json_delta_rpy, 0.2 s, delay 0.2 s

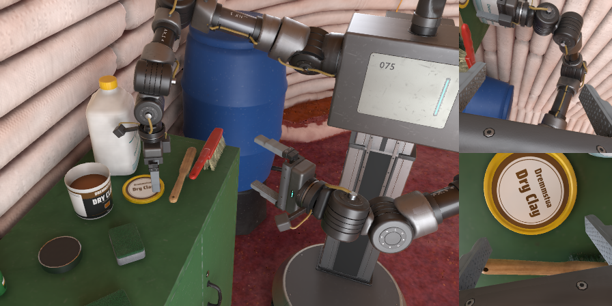R 381 -587 56, 1 0 -100, -87 -49 -1, 110. L 472 -276 245, -42 -91 0, 0 0 100, 110. Camera 1143 -115 768, -77 -26 -59, -34 94 3

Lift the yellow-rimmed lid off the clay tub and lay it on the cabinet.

{"right": {"position": {"x": -0.3, "y": -1.0, "z": 21.6}}}
